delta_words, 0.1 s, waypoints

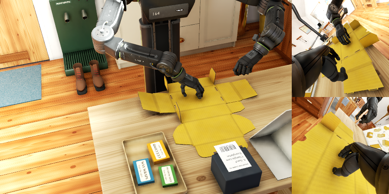R 134 882 1122, 1 100 0, 100 -1 -2, 40, tips 13 15 103, 17 65 105, 4 70 105, -11 73 102, -24 74 91. L 347 810 1142, -13 99 -6, 89 14 43, 15, tips 14 -20 91, 14 -59 91, 5 -37 62, -8 -34 55, -18 -33 50. Base. Camera 896, -4 62 79, 100 7 0

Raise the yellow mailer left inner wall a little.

R left 2 down 9 tipaway 0 open 10t500493501i500505500m500500501r500500500 L right 45 down 63 away 8 tipaway 0 open 1t501499500i500500500m500500501r500500501l501500498 B500500500
